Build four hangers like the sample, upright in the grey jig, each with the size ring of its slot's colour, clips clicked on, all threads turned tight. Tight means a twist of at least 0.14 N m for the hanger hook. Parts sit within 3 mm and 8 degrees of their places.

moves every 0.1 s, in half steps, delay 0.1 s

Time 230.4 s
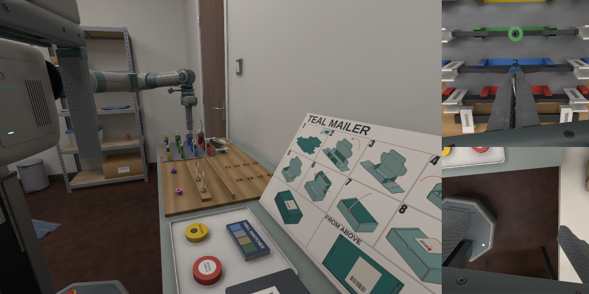C517 R459521297500600500506500400128e393430248 L457558525499600500467500594003e377494553

L500498498500634498500
L500498498500634498500
L500498498500636498500
L500498498500636498500
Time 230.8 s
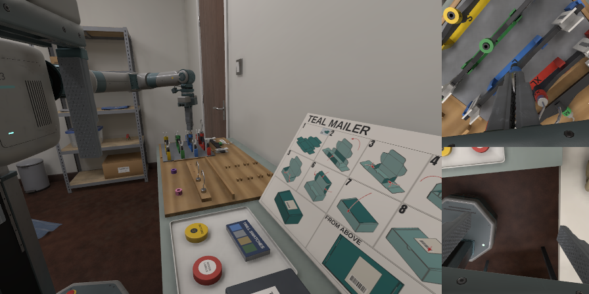C517 R459521297500600500506500400128e393430248 L457558525499600500543500591003e377494553

Re502500502 L500498498500636498500e502496500
L499498496500634498500
L499498496500634500500
L499498496500634500500
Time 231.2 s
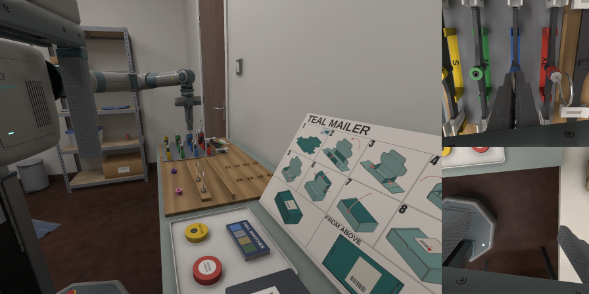C517 R459521297500600500506500400128e393430248 L457558525500600500594500534003e377494553

L499498496500636500500
L497498497500636500500
L497498497500636500500
Re502500502 L497498497500634500500e502496500
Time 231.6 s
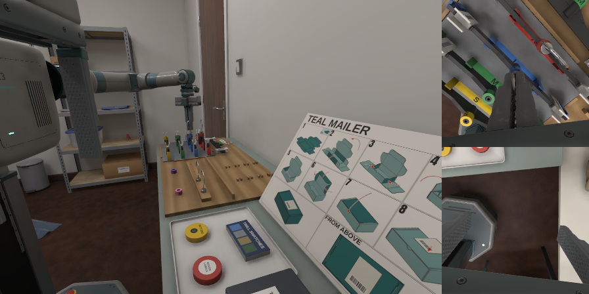C517 R459521297500600500506500400128e393430248 L457558525500600500591500458003e377494553

L497498497500634500500
L497498497500634500500
L497498497500630500500
L498498498500608502500
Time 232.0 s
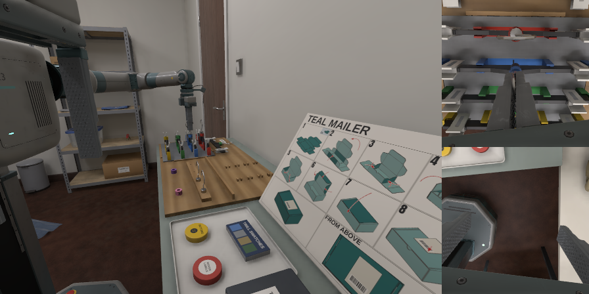C517 R459521297500600500506500400128e393431248 L457558525501600500536500407003e376494553

L498498498500578502540
L498498498500544502540
L498498498500520500540
L498498498500506500520
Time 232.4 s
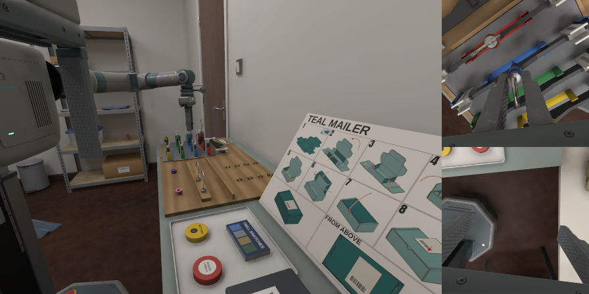C517 R459521297500600500506500400128e393430248 L457558525500600500485500401036e377494553

hold
hold
L498498498500494500500
L498498498500458500500
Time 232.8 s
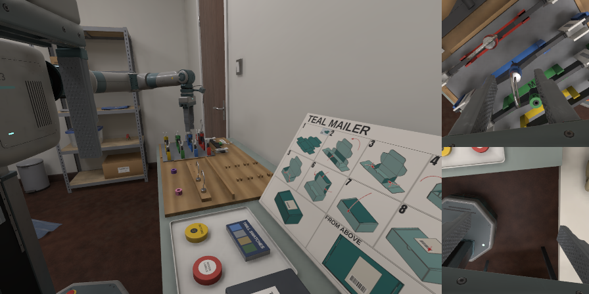C517 R459521297500600500506500400128e393430248 L457558525500600500482500402056e377494553

L498498500500416500500
Re502500502 L498498500500382500500e502494500
L498498500500368500500
L498498498500366498500
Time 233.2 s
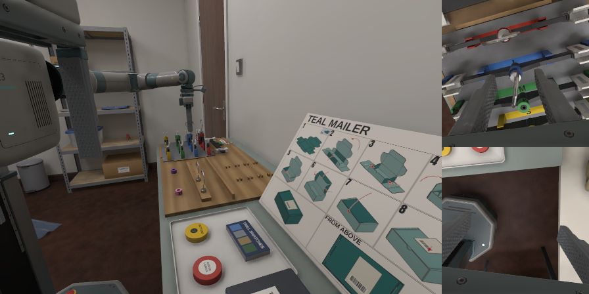C517 R459521297500600500506500400128e393431248 L457558525500600500529500404056e377494553

L498498498500366498500
L498498498500366500500
L498498498500366500500
L498498498498366500500
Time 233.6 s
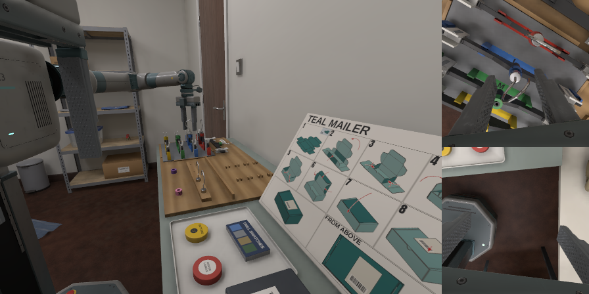C517 R459521297500600500506500400128e393431248 L457558525500600500588500452056e377494553

L500498498500366498500
Re502500502 L498498500500364500500e502494500
L498498498500364500500
L498496498500364500500
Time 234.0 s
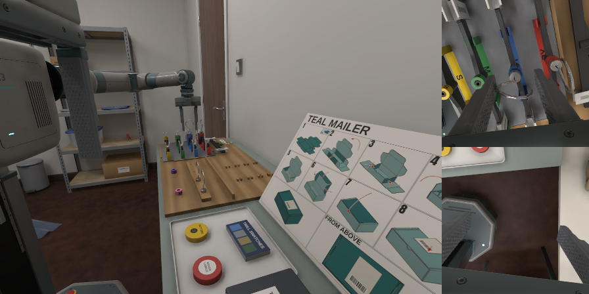C517 R459521297500600500506500400128e393431248 L457558525500600500596500527056e377494553

L498498498500366500500
L498498498500366498500
L498498500500366498500
L498498498500366498500
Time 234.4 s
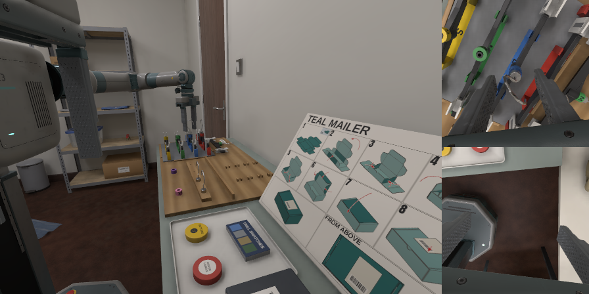C517 R459521297500600500506500400128e393431248 L457558525500600500550500587056e377494553

L498498498500366500500
Re502500502 L498498498500366500500e506496499
L500498498500364500500
L500496498500364500500
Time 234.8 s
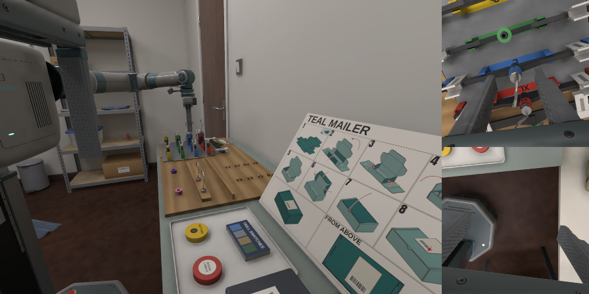C517 R459521297500600500506500400128e393431248 L457558525500600500475500597056e377494553

L498498498500366500500
L498498500500366500500
L498498500500366500500
Re504500501 L498498500500366500500e502496500
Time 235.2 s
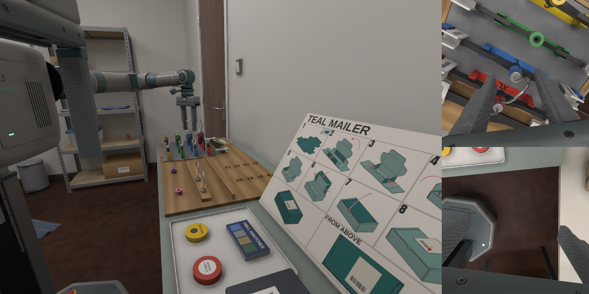C517 R459521297500600500506500400128e393431249 L457558525500600500414500551056e377494553

L498498498500366498500
L500498498500366498500
L498498498500370500500
L498498498500392500500
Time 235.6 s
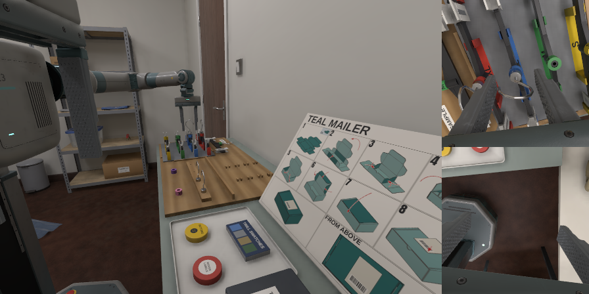C517 R459521297500600500506500400128e393431248 L457558525501600500403501476056e376494553

L498498498500422500500
L498498498500456500500
hold
hold
